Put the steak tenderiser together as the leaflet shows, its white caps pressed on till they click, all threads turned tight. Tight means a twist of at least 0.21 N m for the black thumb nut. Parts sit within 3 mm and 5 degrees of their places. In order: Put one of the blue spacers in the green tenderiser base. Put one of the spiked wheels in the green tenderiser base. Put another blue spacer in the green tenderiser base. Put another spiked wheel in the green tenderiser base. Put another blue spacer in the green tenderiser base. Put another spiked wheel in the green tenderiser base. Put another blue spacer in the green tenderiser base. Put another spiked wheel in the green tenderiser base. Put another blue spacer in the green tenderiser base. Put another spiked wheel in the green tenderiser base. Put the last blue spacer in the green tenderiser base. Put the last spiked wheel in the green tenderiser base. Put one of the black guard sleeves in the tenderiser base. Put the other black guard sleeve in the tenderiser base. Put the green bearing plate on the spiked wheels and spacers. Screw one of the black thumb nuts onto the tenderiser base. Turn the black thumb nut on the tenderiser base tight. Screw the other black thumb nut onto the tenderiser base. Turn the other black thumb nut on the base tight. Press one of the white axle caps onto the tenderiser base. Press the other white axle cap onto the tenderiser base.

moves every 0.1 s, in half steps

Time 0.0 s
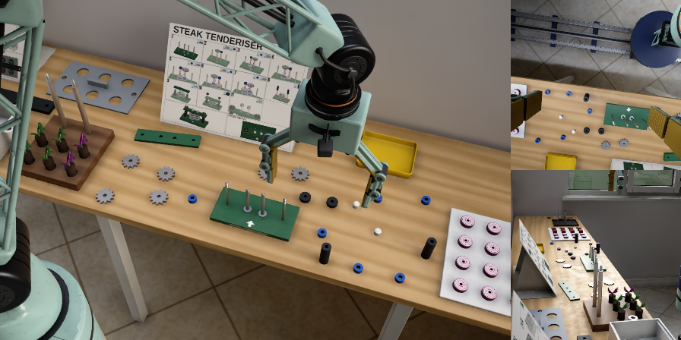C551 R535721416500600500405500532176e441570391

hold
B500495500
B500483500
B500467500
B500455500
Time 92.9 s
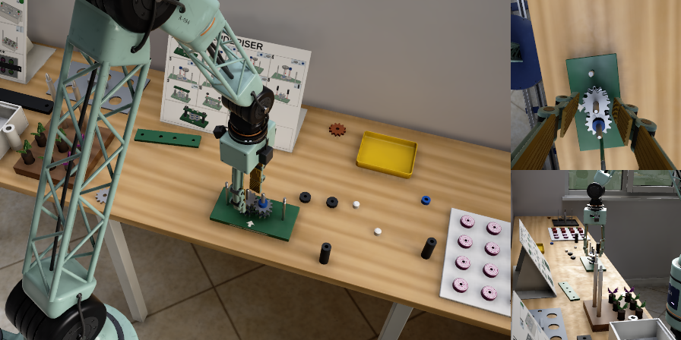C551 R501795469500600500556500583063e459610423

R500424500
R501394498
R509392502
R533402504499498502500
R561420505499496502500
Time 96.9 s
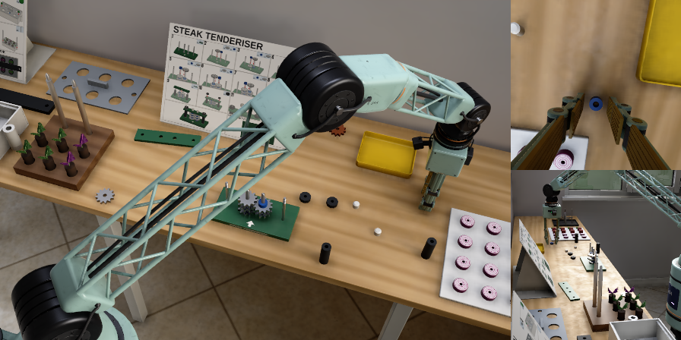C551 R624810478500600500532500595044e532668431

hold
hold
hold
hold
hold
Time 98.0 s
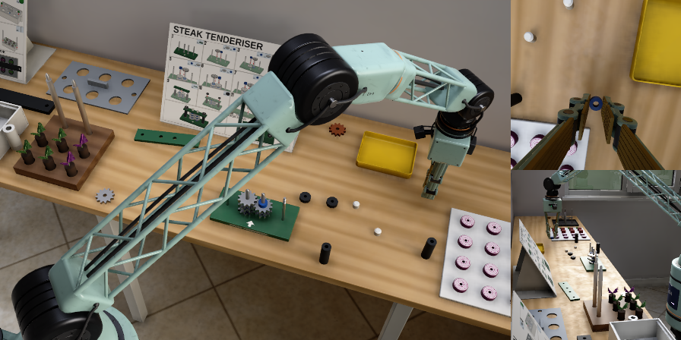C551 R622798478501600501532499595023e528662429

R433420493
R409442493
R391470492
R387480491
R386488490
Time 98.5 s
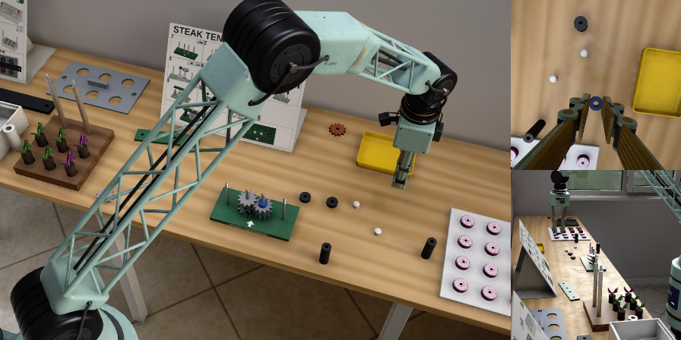C551 R600787477503600501532498595023e510641426

R386488490
R384488488
R386488490
R384486491
R386488490
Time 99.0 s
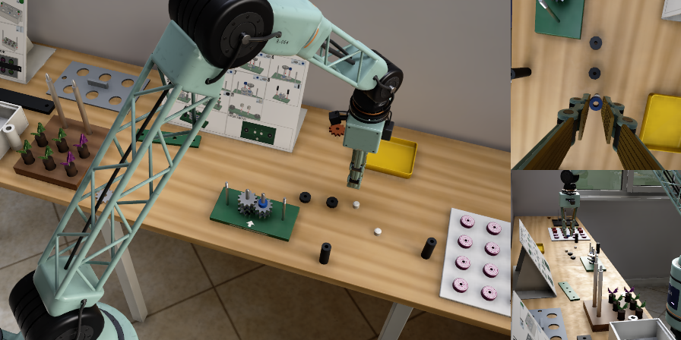C551 R570784474503600501532498595023e491625422

R384488488
R386488490
R384488491
R386488490
R387488491
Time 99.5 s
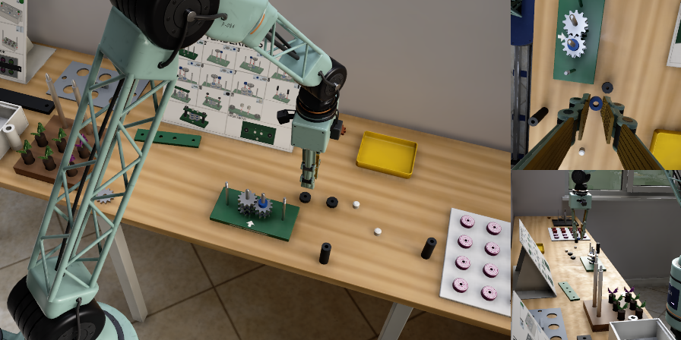C551 R540780472503600501532499595023e472614418

R386488490
R386488490
R388488489
R397492492
R410498492
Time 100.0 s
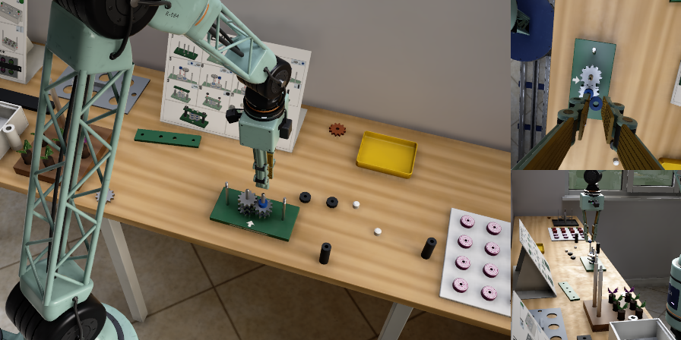C551 R509777469503600500532499595023e454605413

R433510496
R457518498
R479516500
hold
hold
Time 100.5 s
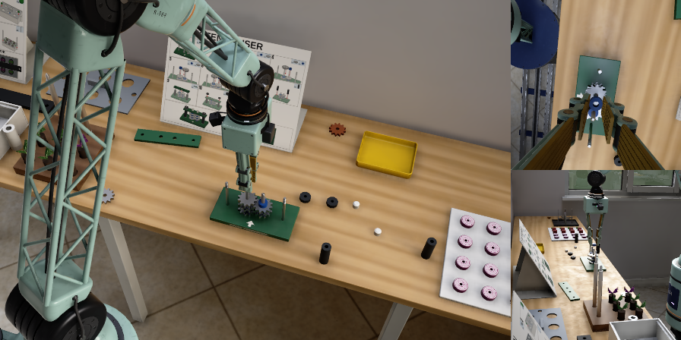C551 R501780469500600500532500595023e450604413

hold
R500512500
R500522500
R500528500
R500526500
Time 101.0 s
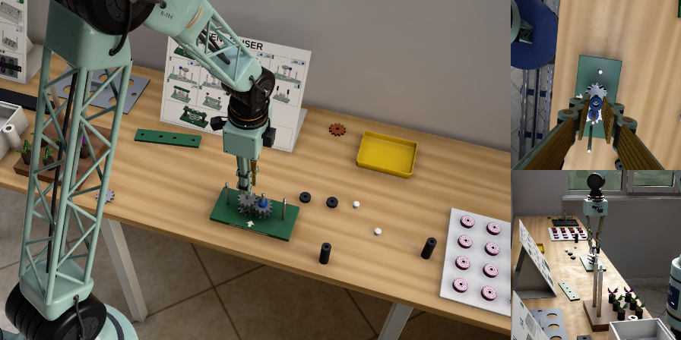C551 R501784469500600500532500595023e452606415

R499534502
R499540502
R500538500
R500530500
R500516500
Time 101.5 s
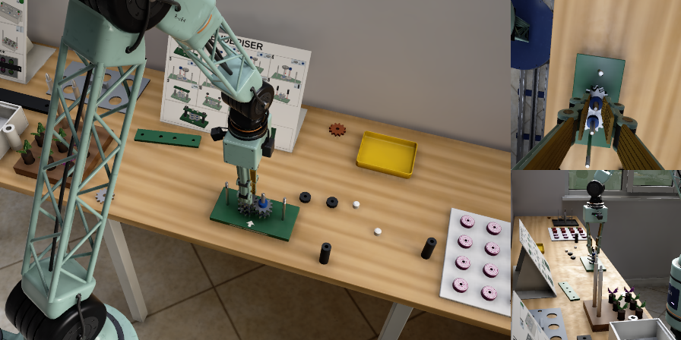C551 R501793469500600500532500595023e458609421

R500506500
hold
hold
R500500500500500500513
hold
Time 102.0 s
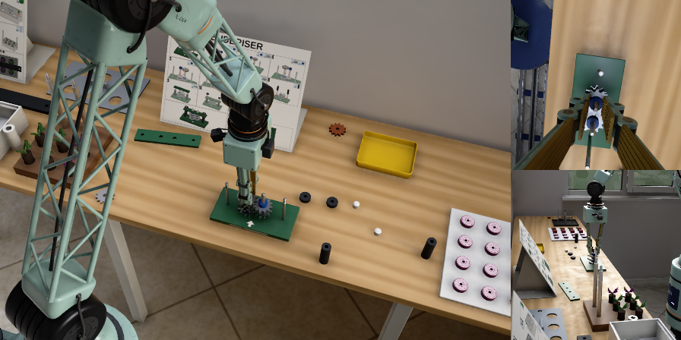C551 R501793469500600500532500595024e458609421

hold
hold
hold
hold
R500464500500500500535
R500426500
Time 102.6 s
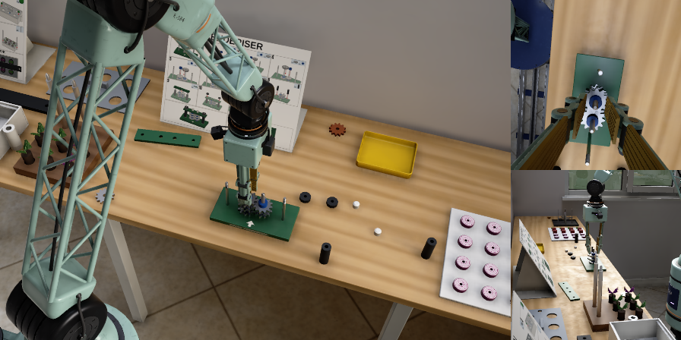C551 R501789469500600500532500595037e457609420

R496394499
R487394502499502502500
R459412505499504502500
R427440509499506502500
R403482512499506502500
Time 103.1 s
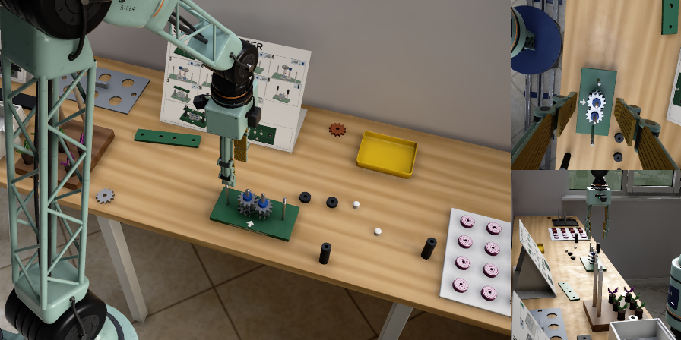C551 R491767471501600500535499594071e440600405

R393512515499508502500
R388532515500508503500
R386534514499508504500
R386536514500508506500
R388536515500508506500
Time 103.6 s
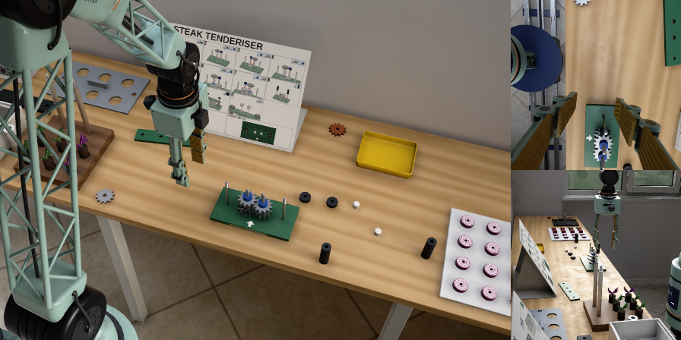C551 R462775475503600499542500591071e429599407

R387536512503508505500
R388534515502508507500
R387534512502508507500
R386536514502508507500
R385536513502508507500
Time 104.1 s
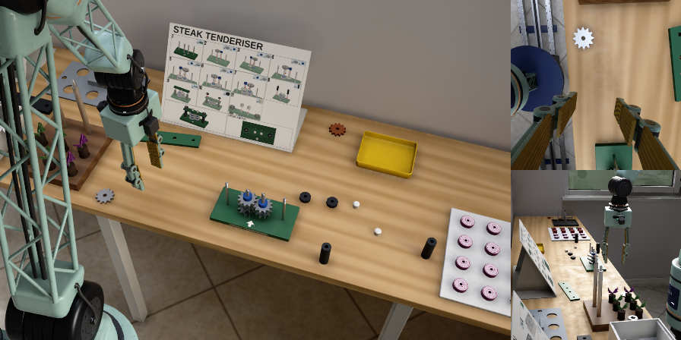C551 R434784479503600500549499587071e420600415

R386536514502508507500
R389536514501508508500
R393538512501508508500
R407548511501506508500
R425554508502504507500
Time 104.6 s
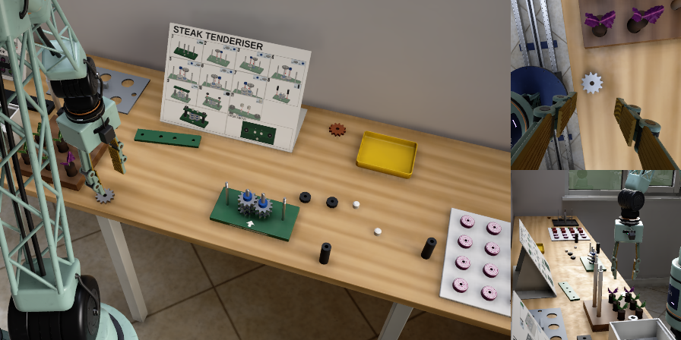C551 R409793482503600499554499584071e408604427

R454554505
R476546501500502506500
R493528499
hold
R500500500502500504500
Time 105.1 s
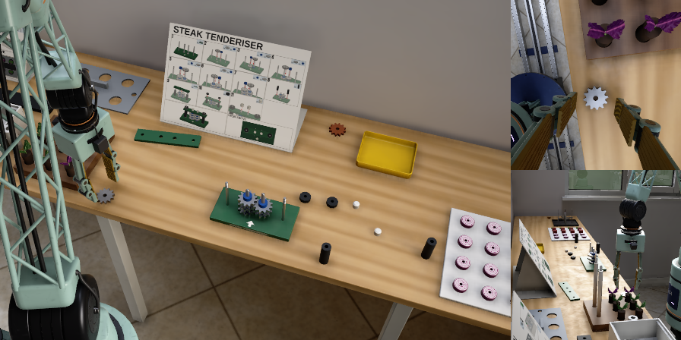C551 R403802483501600500556500583071e405608438

R500500500
hold
R500504500
R500520500
R500538500
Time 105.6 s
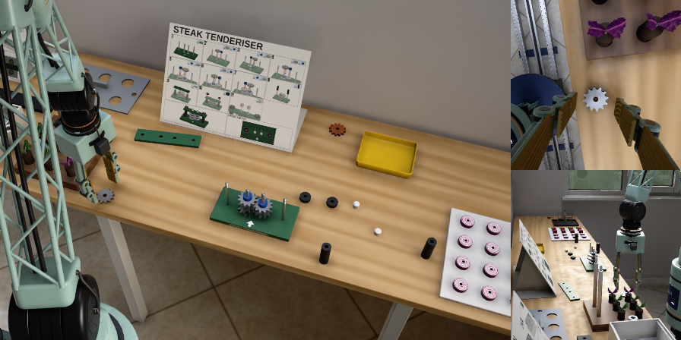C551 R403803483500600500556500583071e406609439

R498542499
R498534499
R498518499
hold
hold
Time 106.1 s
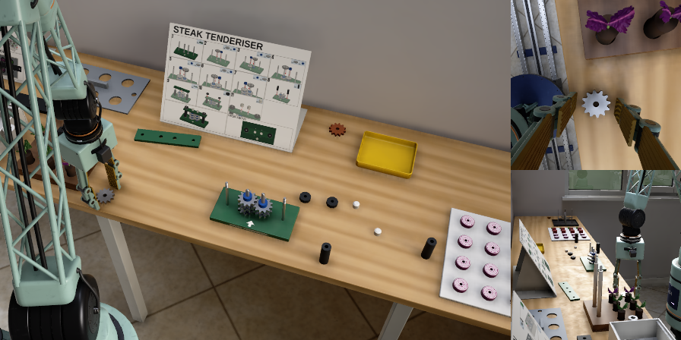C551 R403811483500600500555500583071e405613448

hold
R500500500500500500467
hold
hold
hold
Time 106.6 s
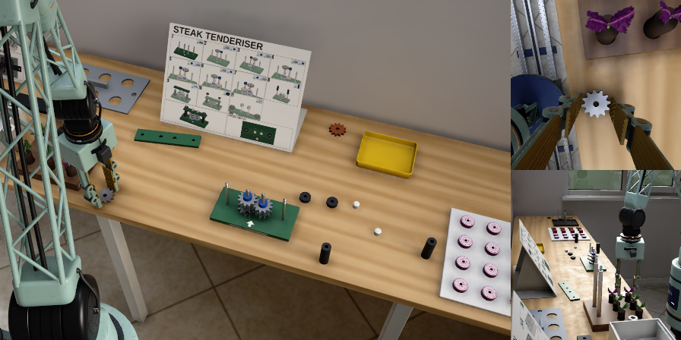C551 R403810483500600500555500583050e405613447

hold
hold
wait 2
R502472501
R504442498
R516412493
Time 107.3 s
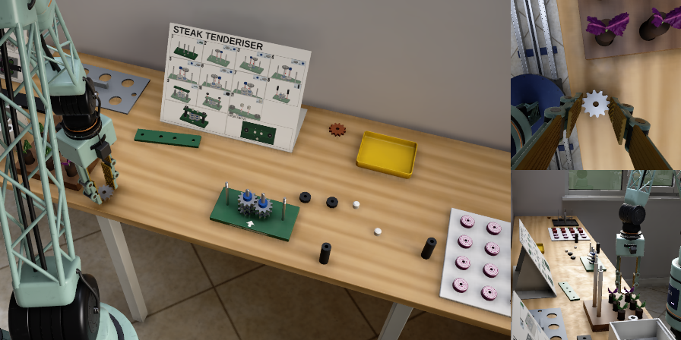C551 R403805483500600500555500583050e405610441

R532408490
R561420481
R587444471
R605468466
R608480463
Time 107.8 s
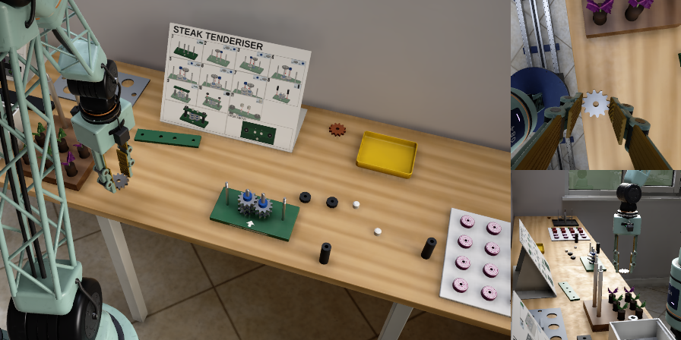C551 R420787477497600501555501583050e415600417

R610486462
R610488462
R612488464
R612488466
R614488473
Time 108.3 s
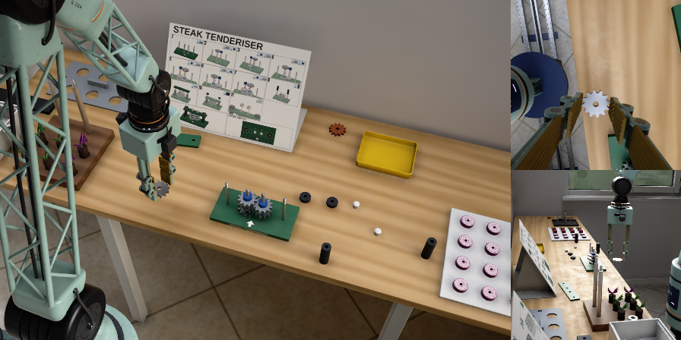C551 R448783468497600502555500583050e427599409

R616488480
R616488490
R616488496
R617488502
R618486503
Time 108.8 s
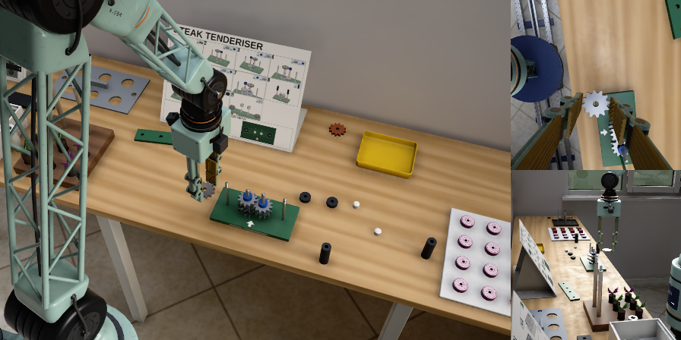C551 R477780465497600501555501583050e438600408

R617488504
R615488503
R607492504
R594498503
R568510503
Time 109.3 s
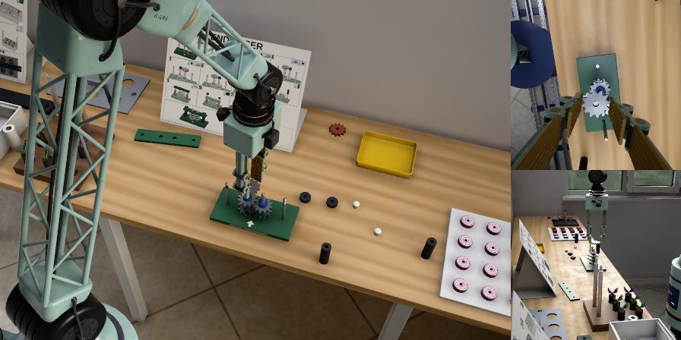C551 R504777465497600500555501583050e452604410

R547518503
R524516502
hold
hold
hold
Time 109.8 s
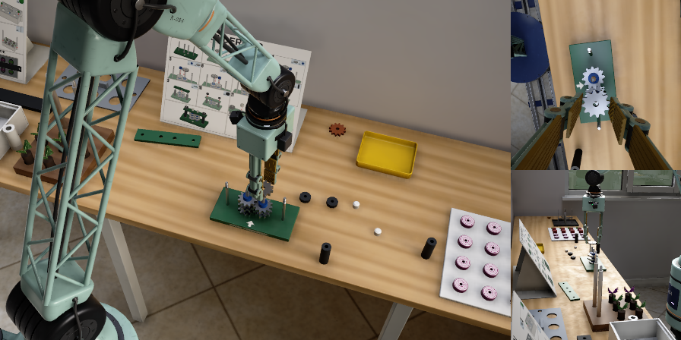C551 R511780466500600500556500583050e455606412

R500500500
R500502500
R500510500
R500520500
R500524500
